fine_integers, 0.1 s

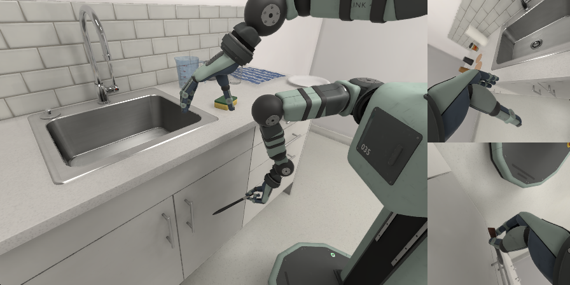R 369 -217 600, 85 -25 -46, -26 56 -79, 0, tips 12 31 104, 14 46 105, 5 38 53, -8 36 47. L 524 -22 1082, 0 0 -100, -100 0 0, 81, tips 13 10 103, 18 -89 104, 3 -89 105, -11 -90 102. Camera 498 411 1263, 3 -84 -54, -100 -4 1
36862,-21735,59965,-8507,19880,-8340,0,1188,3141,10408,1384,4597,10537,526,3777,5253,-826,3553,4704,52376,-2168,108247,22210,-22209,-36,8060,1260,1028,10332,1776,-8899,10427,337,-8948,10526,-1057,-9014,10209

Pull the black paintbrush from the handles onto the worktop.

36792,-18921,63530,-7881,20993,-6466,0,1375,4023,10118,1524,3683,10208,525,3780,5246,-825,3605,4700,52380,-2204,108272,22218,-22210,-18,8060,1260,1028,10332,1776,-8899,10427,337,-8948,10526,-1057,-9014,10208
